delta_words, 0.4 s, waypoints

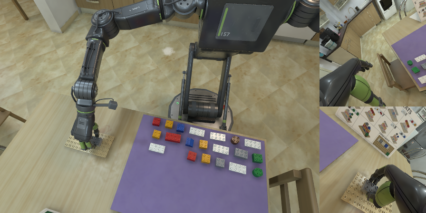R -268 682 273, 0 100 2, -26 2 -97, 26, tips 15 28 124, 24 68 125, 6 69 125, -10 43 56, -22 42 51. L 547 433 240, 0 100 0, 11 0 99, 96, tips 15 12 123, 21 -106 124, 4 -106 125, -13 -107 122, -28 -104 102. Base. Camera 738, -1 85 53, 100 1 0

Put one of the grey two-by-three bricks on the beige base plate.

R left 62 down 5 away 6 tipaway 0 close 15t503529489i498483495m499485494r500500500l500500500 L right 0 B500500500
